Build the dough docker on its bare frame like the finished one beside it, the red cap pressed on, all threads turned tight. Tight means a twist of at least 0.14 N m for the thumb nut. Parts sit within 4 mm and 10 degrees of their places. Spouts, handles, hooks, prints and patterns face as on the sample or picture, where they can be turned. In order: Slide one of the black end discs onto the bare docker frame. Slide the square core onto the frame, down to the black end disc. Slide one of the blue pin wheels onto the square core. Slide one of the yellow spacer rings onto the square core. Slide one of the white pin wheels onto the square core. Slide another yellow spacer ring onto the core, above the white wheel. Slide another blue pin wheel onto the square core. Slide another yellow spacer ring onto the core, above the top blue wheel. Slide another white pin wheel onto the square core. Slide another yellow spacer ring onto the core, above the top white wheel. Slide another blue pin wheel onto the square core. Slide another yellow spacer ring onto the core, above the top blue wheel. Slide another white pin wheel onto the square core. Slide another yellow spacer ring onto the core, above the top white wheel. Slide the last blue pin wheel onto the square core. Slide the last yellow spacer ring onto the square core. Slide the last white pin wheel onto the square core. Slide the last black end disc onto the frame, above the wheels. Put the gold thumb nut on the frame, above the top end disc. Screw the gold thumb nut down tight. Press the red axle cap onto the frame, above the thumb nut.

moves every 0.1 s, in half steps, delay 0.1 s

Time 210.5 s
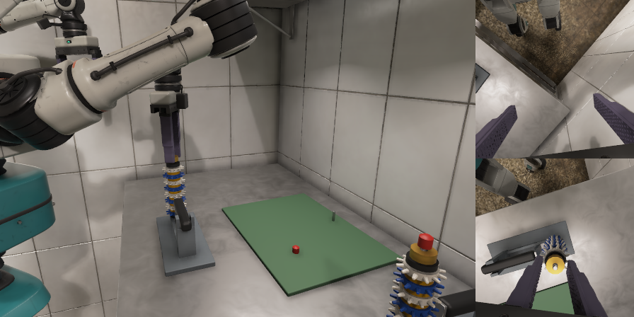C517 R457555435500600500511500599040e495483371 L381520482500600500408500539128e309472474

R500500500500390500500e506510502
R500500500500390500500
R499500502500390500500
R500500500500390500500e504512501
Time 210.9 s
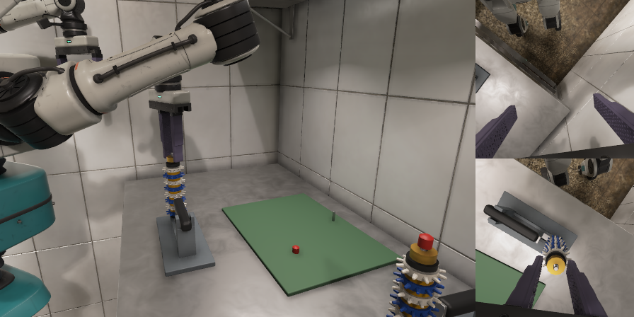C517 R457555435500600500426500567040e496486371 L381520482500600500408500539128e309472474

R500500500500390500500
R500500500500388500500e502506501
R500500500500388500500
R500500500500390500500
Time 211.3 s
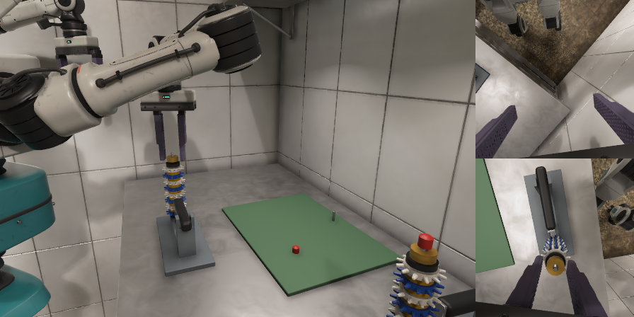C517 R457555435500600500401500488040e497488371 L381520482500600500408500539128e309472474

R500500500500390500500
R500500500500390500500e501506503
R500500500500390500500
R500500500500390500500
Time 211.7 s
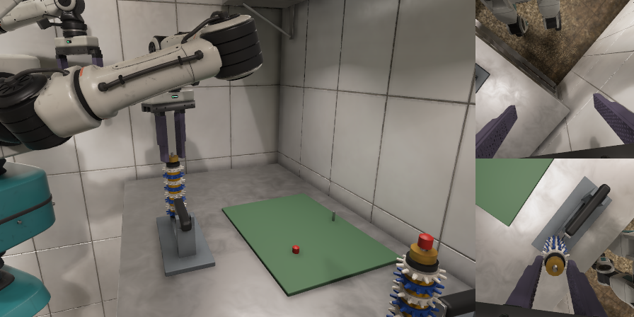C517 R457555435500600500443499418040e498491372 L381520482500600500408500539128e309472474

R500500500500390500500e504510501
R500500500502390501500
R500500500502390501500e503508499
R500502500500390500500
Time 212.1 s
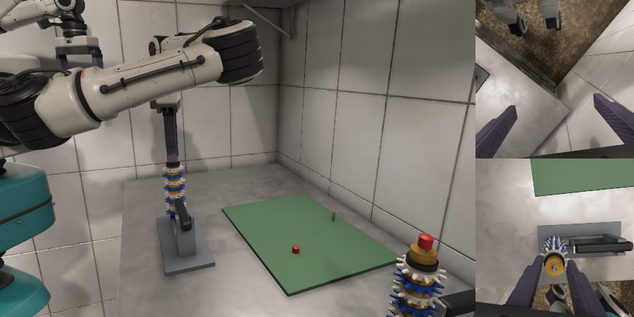C517 R457555435500600500523500403040e498493373 L381520482500600500408500539128e309472474

R500500500501390498500
R500500500500390500500e502506501
R500500500500390500500
R500500500500390500500
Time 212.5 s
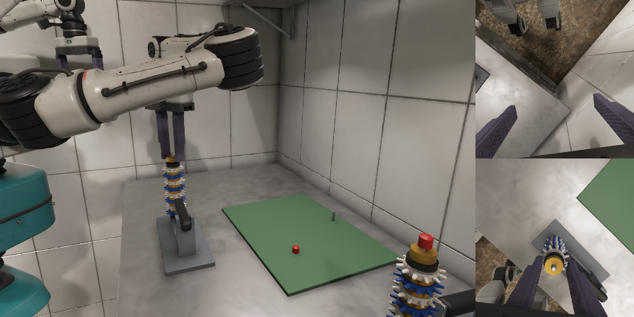C517 R457555435500600500588500453040e499495373 L381520482500600500408500539128e309472474

R500500500500406500500e503506499
R502500501500450500500
R500500500
hold
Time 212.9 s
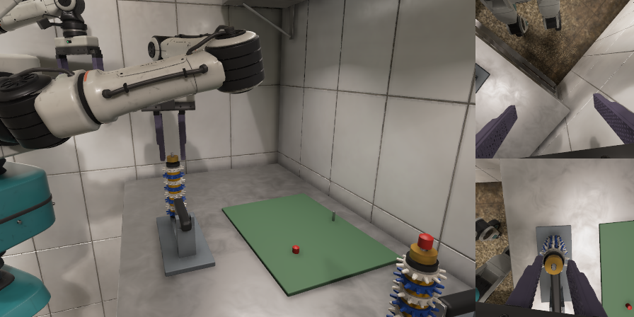C517 R457555435500600500599500515040e499496374 L381520482500600500408500539128e309472474

hold
R500500500500500500483
hold
hold
hold
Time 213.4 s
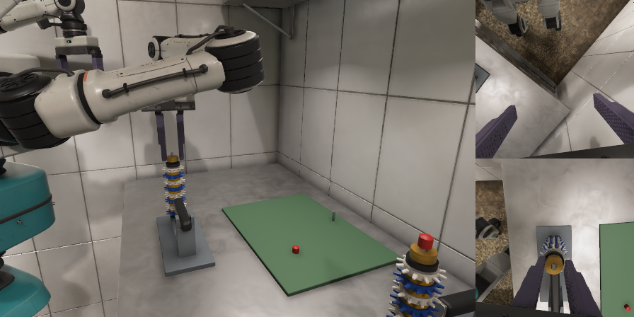C517 R457555435500600500599500515027e499496374 L381520482500600500408500539128e309472474

hold
hold
R500500500500516500500
R500500500500556500500
R500500500500590500500e500492496
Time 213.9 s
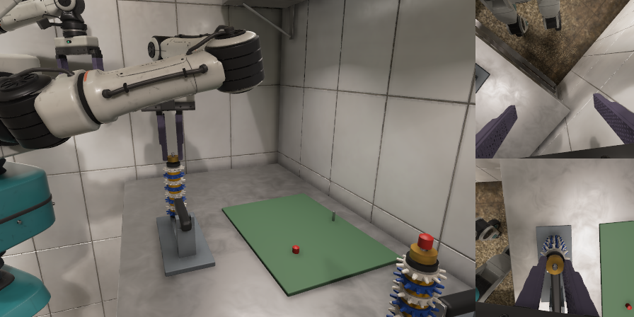C517 R457555435500600500599500511027e499496374 L381520482500600500408500539128e309472474

R500500500500600500500
R500500500500590500500
R500500500500564500500
R501500498500544500500e500494494
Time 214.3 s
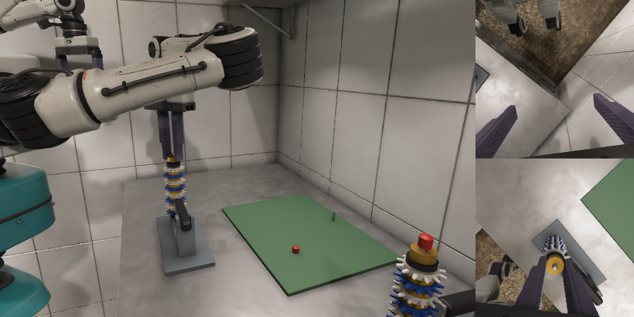C517 R457555435500600499583500445027e499495374 L381520482500600500408500539128e309472474

R501500498501536498500
R501500498501534498500
R501500498500532500500
R503500499500544500500
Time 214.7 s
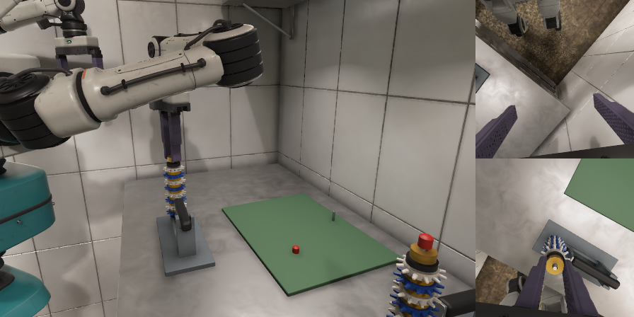C517 R457555435500600500563500422027e498494373 L381520482500600500408500539128e309472474

R501500498500572500500e500494496
R501500498500592500500
R501500498500600500500e498488495
R501500498500602500500
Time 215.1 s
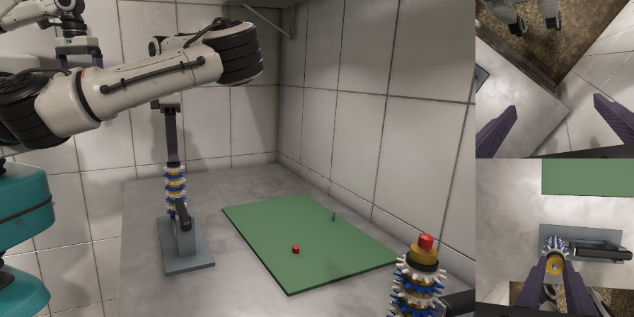C517 R457555435500600500526500403027e498493373 L381520482500600500408500539128e309472474

R501500498501602498500
R501500496501602498500e497490497
R501500496500602500500
R501500496500602500500
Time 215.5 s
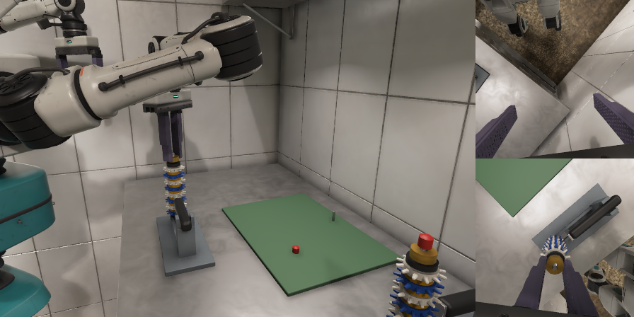C517 R457555436500600500442500418027e498491372 L381520482500600500408500539128e309472474

R501502496498602499500e494484498
R501502496498592499500
R501500496498566499500
R501500496500542500500
